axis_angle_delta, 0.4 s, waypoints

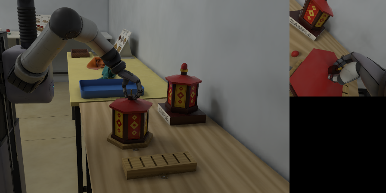R 450 -63 195, 1 -2 -100, 98 -18 1, 26, tips 13 18 105, 18 57 106, 3 55 106, -10 50 102. Base. Camera 343 -1185 564, 13 94 -31, 99 -13 4

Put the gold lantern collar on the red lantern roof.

position: -0.1 0.8 3.3; rotation: 0.00 0.15 0.99 1.5; gripper: 4.3; thumb: 0.0 -0.5 -0.1; index: 0.0 0.8 0.0; middle: 0.0 1.0 0.0; ring: 0.0 1.3 0.0
base: 0.0 0.0 0.0
